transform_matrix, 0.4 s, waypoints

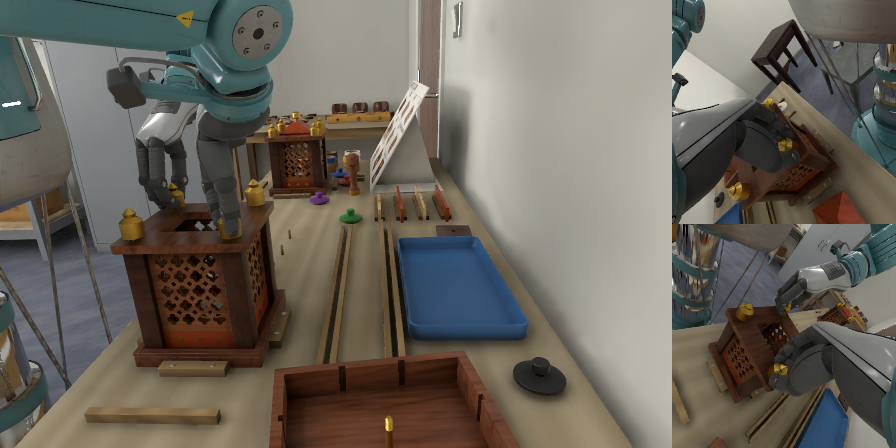R 430 -52 1001, 0 0 -100, -43 90 0, 17, tips 15 32 124, 24 63 125, 6 64 125. L 316 63 996, 0 2 -100, 7 100 2, 16, tips 16 -31 124, 23 -62 125, 6 -63 125. Base. Camera 590 -494 1153, -9 94 -34, 100 8 -5
right matrix: -0.902 -0.432 -0.004 0.430 -0.432 0.902 -0.003 -0.052 0.004 -0.001 -1.000 1.001; gripper: 0.017; thumb: 0.015 0.032 0.124; index: 0.024 0.063 0.125; middle: 0.006 0.064 0.125
left matrix: -0.997 0.073 -0.003 0.316 0.073 0.997 0.016 0.063 0.005 0.016 -1.000 0.996; gripper: 0.016; thumb: 0.016 -0.031 0.124; index: 0.023 -0.062 0.125; middle: 0.006 -0.063 0.125
base: 0.000 0.000 0.000

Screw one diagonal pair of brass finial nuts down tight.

right matrix: -0.954 0.300 -0.007 0.429 0.300 0.954 0.000 -0.052 0.006 -0.002 -1.000 1.000; gripper: 0.002; thumb: 0.017 0.049 0.119; index: 0.022 0.054 0.123; middle: 0.006 0.055 0.122
left matrix: -0.673 0.740 -0.005 0.318 0.740 0.673 0.004 0.061 0.006 0.000 -1.000 1.000; gripper: 0.001; thumb: 0.016 -0.048 0.118; index: 0.022 -0.055 0.122; middle: 0.006 -0.054 0.121
